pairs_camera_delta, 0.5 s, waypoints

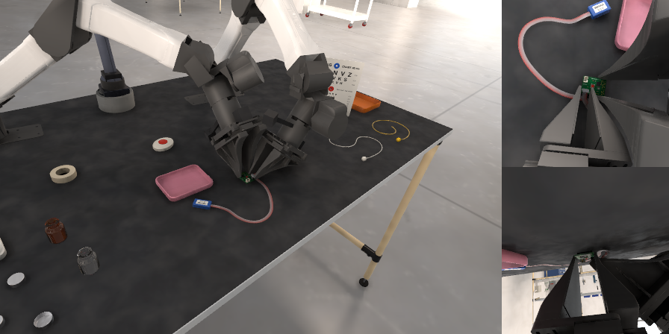R -19 8 670, 42 91 -1, 74 -33 59, 24. L 10 11 660, -52 84 15, -66 -51 54, 13. Camera 418, 8 -81 -59

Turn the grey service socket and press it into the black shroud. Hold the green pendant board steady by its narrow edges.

R: position x=-1 y=+1 z=+1 rotation rx=+0.4 ry=-0.4 rz=+0.0 grip=-2 | L: position x=+2 y=-8 z=-5 rotation rx=+0.0 ry=+0.0 rz=+0.1 grip=+1
